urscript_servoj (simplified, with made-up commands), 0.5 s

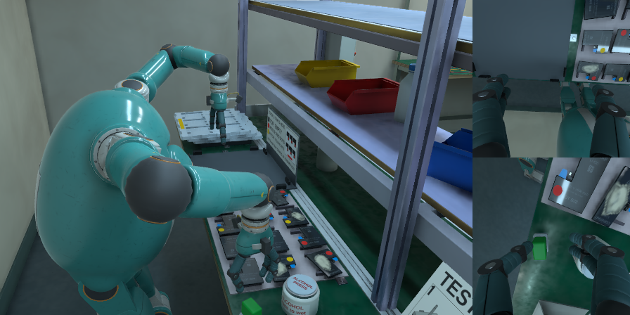R joints 81 108 -88 139 89 -65 27, 279 -361 81, 1 0 -100, 93 37 1, 57, tips 0 -38 146, 12 36 147, -12 36 147. L joints 94 87 -63 133 -70 91 -21, 322 241 217, 0 0 -100, 0 -100 0, 126, tips 0 75 145, 12 -74 147, -12 -74 147. Torso joints 474. Base. Camera 60 -1057 709, 22 89 -40, 97 -24 1
right: servoj([1.4219, 1.8876, -1.5362, 2.4241, 1.5495, -1.1429, 0.4731])
right: rq_move(141)
right: set_thumb([0.000, -0.038, 0.146])
right: set_index([0.012, 0.036, 0.147])
right: set_middle([-0.012, 0.036, 0.147])
left: servoj([1.6357, 1.5149, -1.0942, 2.3275, -1.2282, 1.5892, -0.3617])
left: rq_move(0)
left: set_thumb([0.000, 0.075, 0.145])
left: set_index([0.012, -0.074, 0.147])
left: set_middle([-0.012, -0.074, 0.147])
set_torso([0.474])
set_base([0.000, 0.000, 0.0000])

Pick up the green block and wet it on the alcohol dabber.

right: servoj([1.3801, 2.0040, -1.5544, 2.3909, 1.5814, -1.0977, 0.3242])
right: rq_move(140)
